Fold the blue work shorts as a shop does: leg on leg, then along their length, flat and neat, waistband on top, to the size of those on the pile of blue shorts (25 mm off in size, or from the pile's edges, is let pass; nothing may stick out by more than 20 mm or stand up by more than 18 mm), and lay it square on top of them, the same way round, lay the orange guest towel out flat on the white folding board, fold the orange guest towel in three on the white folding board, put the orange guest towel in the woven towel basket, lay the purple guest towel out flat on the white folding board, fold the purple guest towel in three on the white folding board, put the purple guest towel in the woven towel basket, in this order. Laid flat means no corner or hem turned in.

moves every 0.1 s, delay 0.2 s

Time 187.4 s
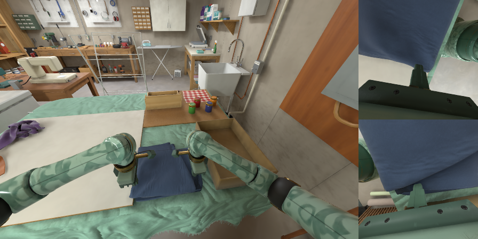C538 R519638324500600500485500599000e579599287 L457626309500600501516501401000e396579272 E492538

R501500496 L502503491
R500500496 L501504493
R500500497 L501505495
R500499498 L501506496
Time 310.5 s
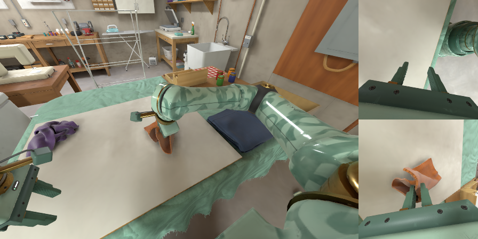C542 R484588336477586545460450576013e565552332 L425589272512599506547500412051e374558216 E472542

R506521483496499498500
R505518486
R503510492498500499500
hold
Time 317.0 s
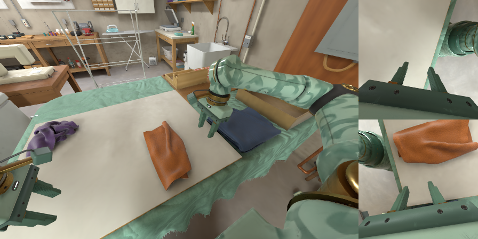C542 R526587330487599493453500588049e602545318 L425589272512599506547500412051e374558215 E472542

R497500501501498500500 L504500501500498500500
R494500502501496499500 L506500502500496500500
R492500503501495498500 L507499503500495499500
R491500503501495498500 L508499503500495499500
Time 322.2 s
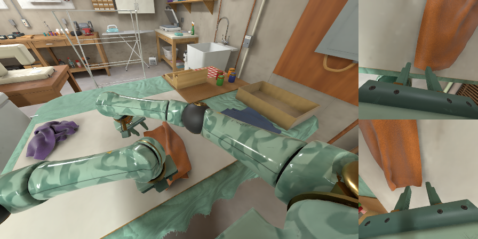C542 R458610352524593528417535456038e515560319 L488613295510598516587483546038e413563265 E472542

R504511502499500501500 L502513500499500502500
R503509501500500502497 L502511500
R503507501500500502500 L501509500500500501500
R503506501 L500507500499500501500
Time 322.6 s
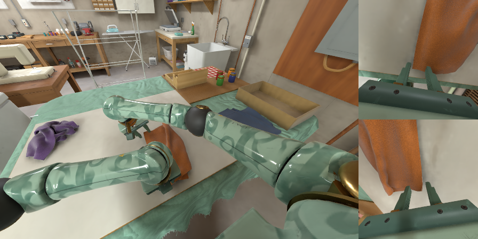C542 R460616353522594527416533456038e517563320 L489619295506599515588488546038e417566266 E472542

R502505500499500501500 L500506500499500501500
R501504500 L501505500
L501503500500500500497
hold
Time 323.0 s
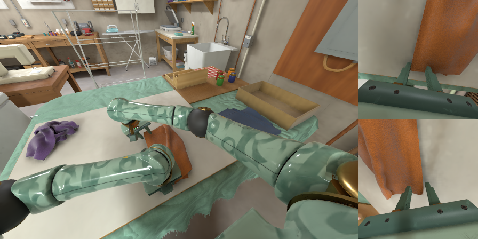C542 R461618353521594526416531456035e519565320 L489622295505599514588489546038e418568266 E472542

hold
hold
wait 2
R501500500500500500496 L499502499500500501495
R501500500500500500491 L499502499500500501490
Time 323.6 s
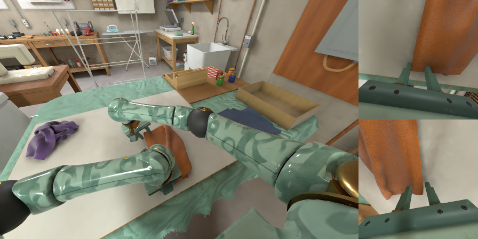C542 R461619353521594526416531456035e519565320 L490622295505599514588489546035e418568266 E472542

R501500500 L499501499
R501501500500500500493 L498501499499499500494
hold
R501500500500500500495 L499501499500500500495
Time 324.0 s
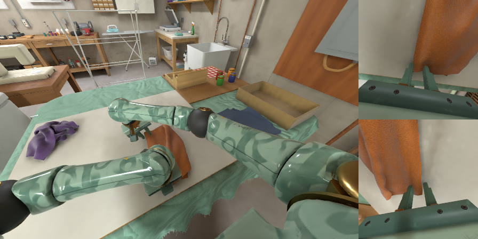C542 R461619353521594526416531456019e520565320 L489623295504599514588489546020e418568266 E472542

R501500500
R501501500500500500493 L499501499500500500495
L498501499
R501501501500500500493 L498501499500500500497
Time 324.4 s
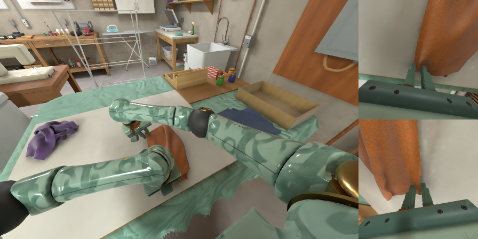C542 R461619353521594526416531456015e520566320 L489623295505599514588489546010e417568266 E472542

hold
R501500500500500500493 L499501499
R501500500
R501501500 L498501498
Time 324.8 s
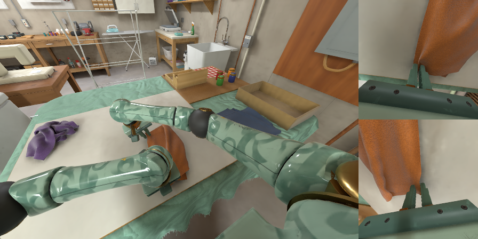C542 R462620354521594526416531455013e520566320 L489623295505599514588489546006e417568265 E472542

hold
hold
hold
R500498500500500501500 L500500499
R500496500 L500497500
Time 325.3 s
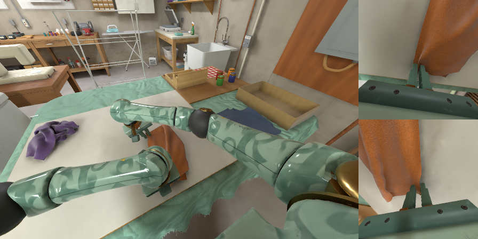C542 R462620354521594526416531455013e520566320 L488623295505599514588489546006e416568265 E472542

R500494500500500501500 L500494500
R500492499499500502500 L501492500
R501490499499500502500 L501490500
R501489499499500502500 L501489500
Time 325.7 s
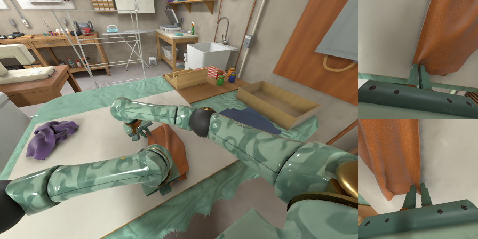C542 R462618354519595526415529455013e521566321 L488621295505599514588489546006e416567266 E472542

R501490500499500502500 L501489500
R500491500499500502494 L501490500
R500493499499500502494 L501493500
R501495499499500501495 L500495500
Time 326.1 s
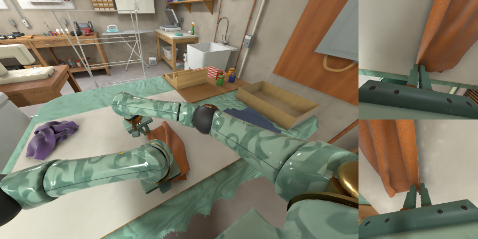C542 R462614354516596524414525455010e524564323 L489617295505599514588489546006e417564267 E472542

hold
R500499500
hold
hold
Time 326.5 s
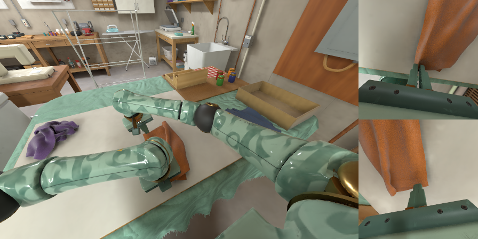C542 R462612353514596523414524455000e525563323 L489615295505599514588489546006e416562267 E472542

R500500499500500501510
R499501499499500501519
R499502499499500502500
R498503498499500503519
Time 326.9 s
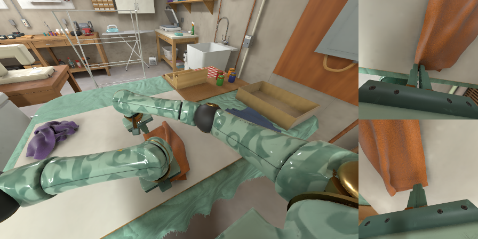C542 R462613353514596523414523454015e525564323 L489615295505599514588489546006e416562267 E472542

R498504499499500503500
R497506499498500504506
R498509498498500504500
R499510499499500503500
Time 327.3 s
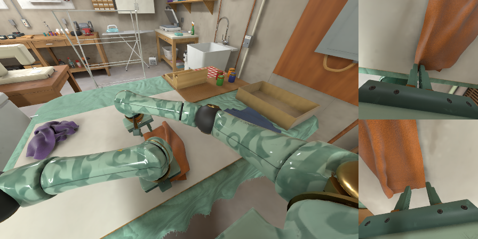C542 R461614353510597521413519454038e525565323 L489615295505599514588489546006e416562267 E472542

R500510499499500503500
R500511499499500502500
R500511500499500502500
R500509500499500502500
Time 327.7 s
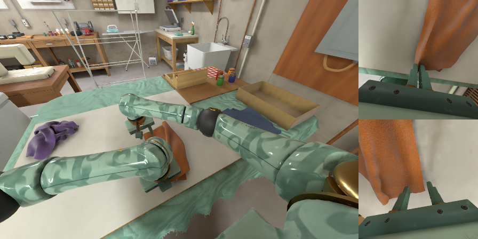C542 R461619353505598519412514454044e527568323 L489615295505599514588489546006e416562267 E472542

R501507500
R501505500
R501504500
hold
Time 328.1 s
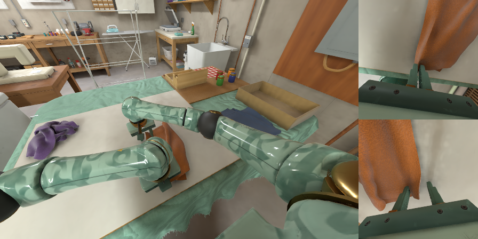C542 R461622353503598518412511454044e528570322 L489615295505599514588489546006e416562268 E472542

hold
R500503500499500501494
R499503499499500501489
R498503498
R496503497500500500490
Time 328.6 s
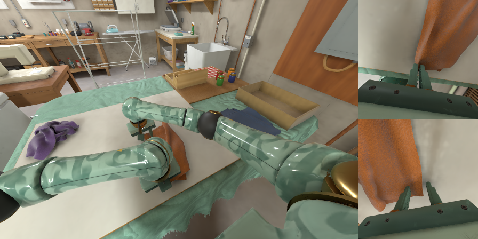C542 R461623353503598517412511454034e528570323 L489615295505599514588489546006e416562268 E472542

R496503497500500500490
R496504497499500501496
R496503497
R495504496499500501490
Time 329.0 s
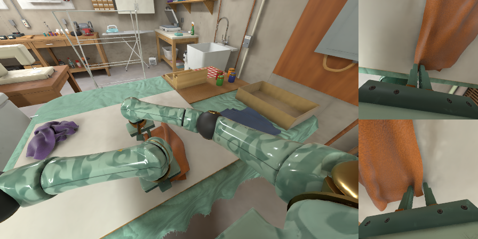C542 R460623353504598518412512454026e527570322 L488615295505599514588489546006e416562268 E472542

R495504496
R495504496499500501494
R495504496
R495505496499500502494
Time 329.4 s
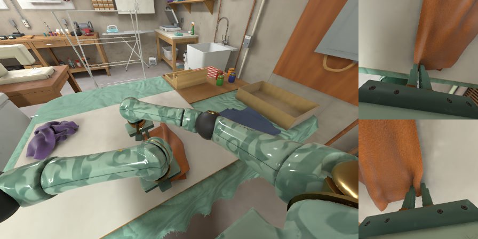C542 R459623353504598518412512454013e526570322 L488615295505599514588489546006e416562268 E472542

hold
R496505497499500501495
R495505496499500501495
R495505496
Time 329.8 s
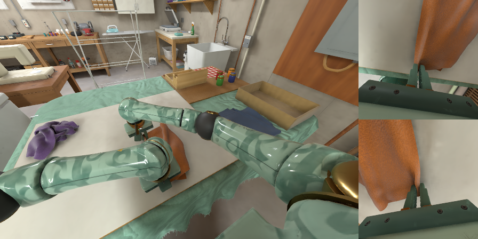C542 R458623352503598518412511454008e525570322 L488615295505599514588489546006e416562268 E472542

hold
hold
hold
R498498497 L499498500
R498491497498501501500 L499496500500501501500
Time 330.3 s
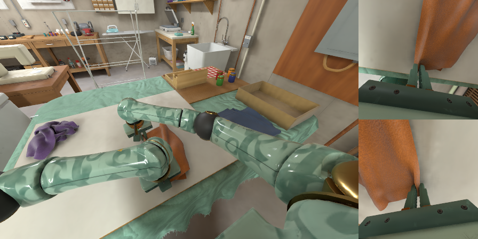C542 R457623352503598518412511454008e524570321 L488615295505599514588489546006e416562268 E472542

R500487499 L499494500
R502484500499501501500 L500493499499501501500
R502483501499501501500 L500492498
R503483501498501500500 L500491499
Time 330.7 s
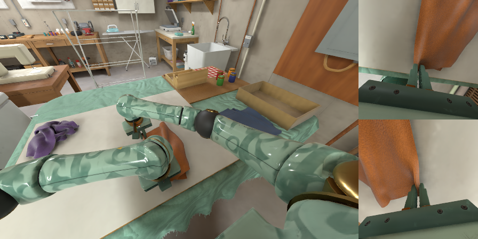C542 R457619351503599516411510455007e525568322 L488613295504599514589490545006e417560268 E472542

R503483501498501500500 L499490499500501501500
R503482501 L499490498
R503482501499501501500 L499489498499501501500
R504483501498502501500 L498488499499501502500
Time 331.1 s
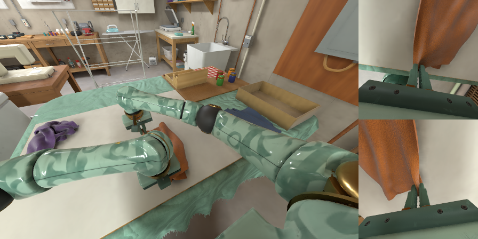C542 R458612352502599514411508456007e526565324 L488610295503599513589491544006e417557269 E472542

R505482502498504501500 L498488499499503502500
R505483502498505502500 L497487499499505503500
R503489501498504501500 L498491499500504502500
hold
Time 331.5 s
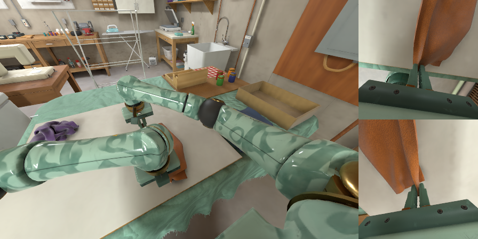C542 R460604353501599511409505459007e528561326 L487604294501599512591495541006e417552270 E472542

R500500499500500500500
hold
L500500499
hold
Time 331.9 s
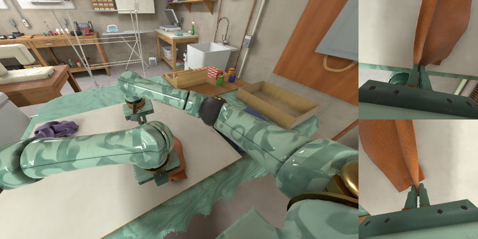C542 R461602353500599510408504461007e529559326 L487603294500599512592496539006e417549270 E472542

hold
R503491501499503501500 L497492499499503502500
R506483502498506503500 L494483498499507503500e497488500
R508480503497508503500 L493479498499508503500e497486500
R509480503497508503500 L491479498499507504500e497483500
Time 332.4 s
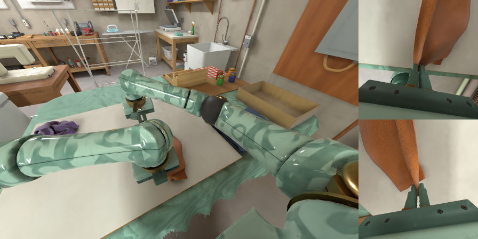C542 R462599353499600509407503464007e529559327 L486600294498599511593497536006e417548270 E472542

R509480504497507503500 L490479498499507504500
R509480503497507503500 L491479498498507504500
R508480502497507502500 L490478498498507504500
R508480503497507502500 L490479498499507503500
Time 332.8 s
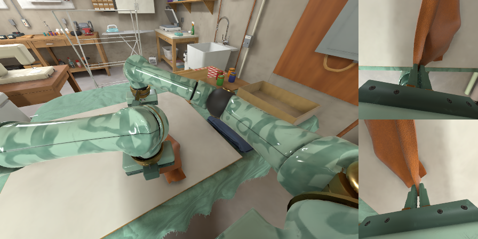C542 R465590355495600505403496475007e534554329 L482591293494599510597503524006e415541270 E472542

R507481502497508503500 L490481499500508504500
R506481502498508504500 L489481500500508505500e498486497
R506481502498508505500 L489481500500508505500
R506481502498507505500 L488481500500508504500
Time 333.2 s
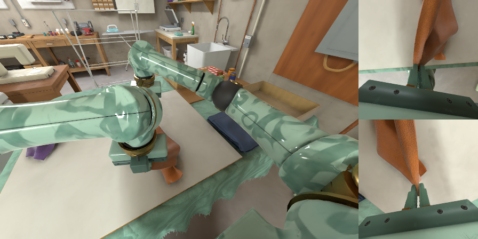C542 R469582356491600502401491487007e538549331 L477582293490599510599509513006e413532269 E472542

R506481502498507504500 L487481501500508504500
R505481501498508504500 L487481502501508505500
R506481501498508505500 L487481502501508505500
R506481501498508505500 L487481501500508505500
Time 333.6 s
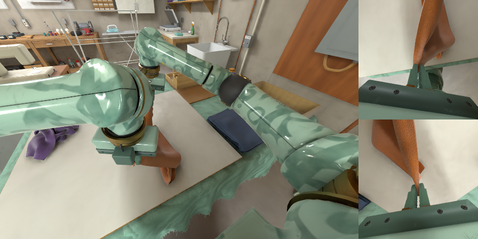C542 R471575357485599500401485497007e543545332 L472575293485598512599514502006e411526266 E472542

R505481501498508504500 L486481502500508505500e495490494
R504481501498508504500 L485481503500508505500
R504481501499508504500 L485481503501508505500
R503480500499508505500 L486481503501508505500
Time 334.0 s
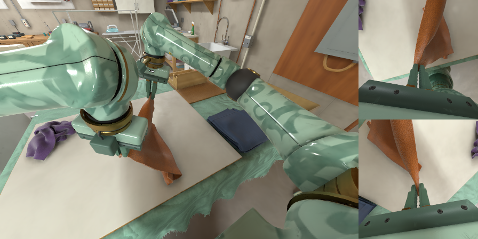C542 R473567358478597500403478510007e547541333 L466567294480597515597522490006e409520264 E472542

R503480500499508506500 L486480504501509505500
R503479500500508506500 L485480505502509505500e495484489
R502479500501508506500 L484479506503509506500e494481487
R502479499501508506500 L483479506503509506500e494482486
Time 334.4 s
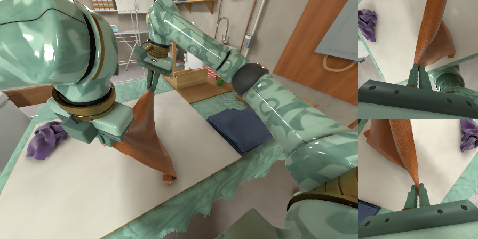C542 R475557358469595502408470524007e551537333 L459557296475595520592530476006e406515260 E472542

R502478499501508506500 L483479506503509506500
R502480499501508506500 L483479507503509505500
R502478500502508506500 L482478509503509505500e494491489
R502478499502508506500 L483479509503508506500e494491489
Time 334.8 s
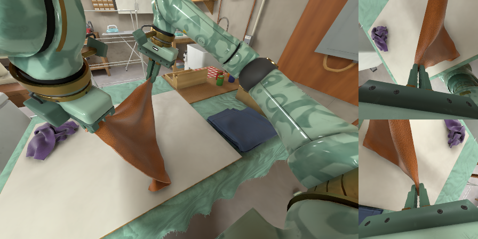C542 R475548358461592508415461535007e555534333 L451548299470591528585539465006e403508254 E472542

R502478499501508506500 L483479508503509506500e494494490
R502480500501508506500 L483479509503509506500e493494489
R501479501501509506500 L483479510503509505500
R500479500501508506500 L485479510503509505500
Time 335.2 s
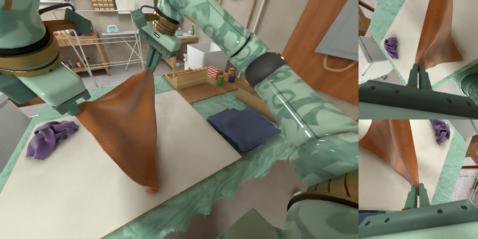C542 R476539358455588515423453543007e558531333 L444540303467588535577546457005e400505250 E472542

R499480500503507506500 L485480510504508505500
R499480501504507506500 L485480511505507505500
R499479501504506505500 L485480512505507505500
R498478501504506505500 L485479512505507505500e494504496
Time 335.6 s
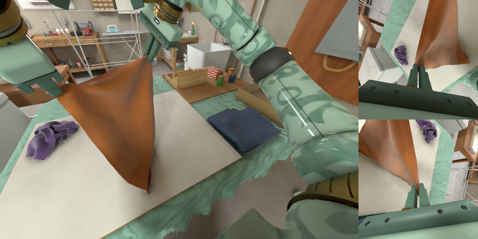C542 R476530359449582524434444551007e560528332 L436530308466583545566555449005e397506247 E472542

R496479501505506505500 L486479512505507505500e496502497
R496480501505506506500 L486479513506507505500e496508501
R497480501504506506500 L486480513506507505500
R497480501504506505500 L486481512505506505500
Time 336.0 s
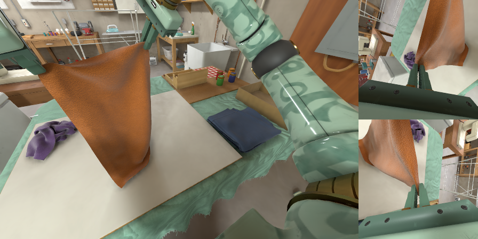C542 R475520360446576535444436552007e560524332 L430520314466576555556564447005e395508246 E472542

R496481501505507505500 L487481512505506505500
R496482501505507505500 L488482512506507505500
R497483501505506506500 L489483511506507505500
R497484501504506506500 L489484510505507504500
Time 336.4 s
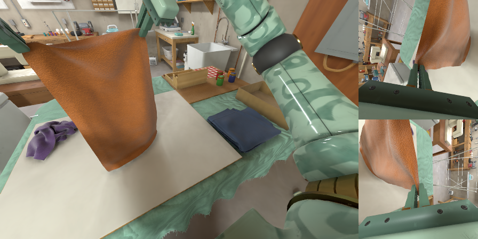C542 R473513360444570544453429553007e559521331 L424513319466570563547570447005e394512248 E472542

R497485502504505504500 L490486510505505504500
R497486502504503503500 L491487509505504503500e503513509
R498487501504502503490 L491487509505503502500e502512507
R498488501504503503500 L491488509504503502500e501508504
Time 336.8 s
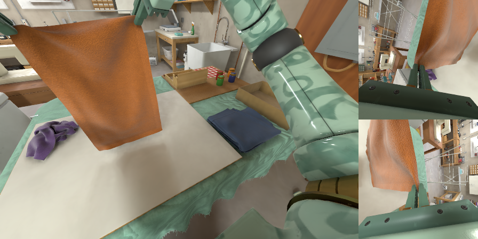C542 R471505362443562554464422551005e558518330 L419506325469562572536578449005e393518250 E472542

R497488502504503503500 L492488508504503503500e502505504
R497488502504503503500 L493487507505503503500e502506504
R497488502504503503500 L493488507505503502500e502506504
R497489502504502503500 L493490507504503502500e502506504
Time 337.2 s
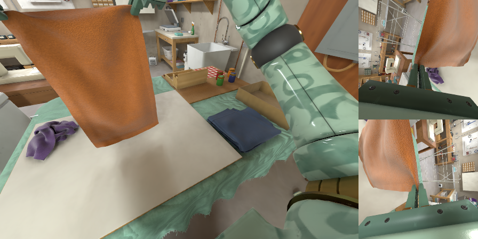C542 R470500363443557560469418548005e556517330 L415500329471556577531582452005e394521253 E472542

R497490502504502503500 L494491507504504502500
R497491503505503503500 L494491507504504503500
R497491503505503503500 L494491506504503503500
R497492502504503502500 L495492505504502502500
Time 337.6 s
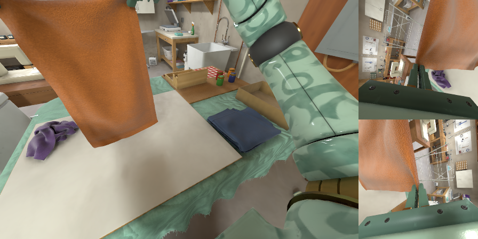C542 R469496364443551565475414544005e554516330 L412496333474551582526586455005e395524254 E472542

R498495501 L497495503503501501500
hold
hold
R501499499500500501500
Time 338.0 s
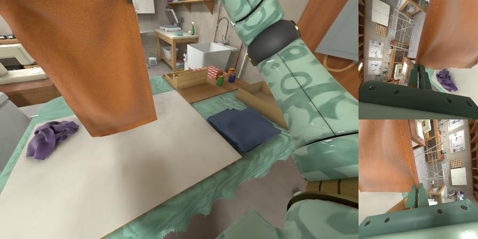C542 R467493365445546569478412541005e553515329 L410493335475547585522588458005e396525255 E472542

hold
E502500
E518500
E547500
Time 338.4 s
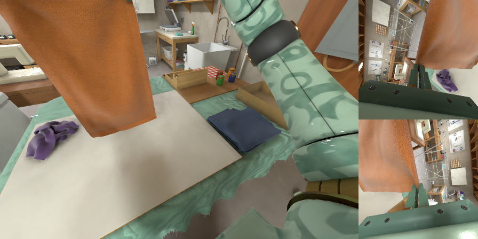C542 R467493365444546569478412542005e553515329 L410493335475546585522588458005e395526255 E472542

E576500
E592500
E587500
E562500
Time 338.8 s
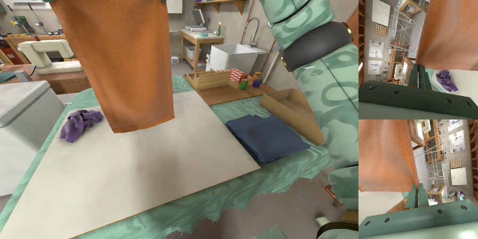C542 R497493369460546579488412545005e573515316 L434494352493546588513588455005e403526277 E484542

hold
hold
hold
hold
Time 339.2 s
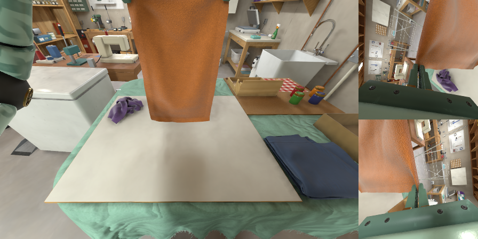C542 R533493365482546587500412547005e593515294 L468494365516546587501588453005e419526300 E499542

hold
hold
hold
hold
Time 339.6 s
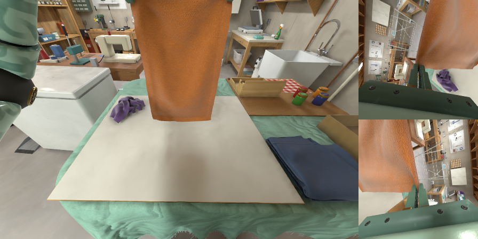C542 R535493365483546587500412547005e593515293 L469494365517546587500588453005e419526301 E500542

hold
hold
hold
hold
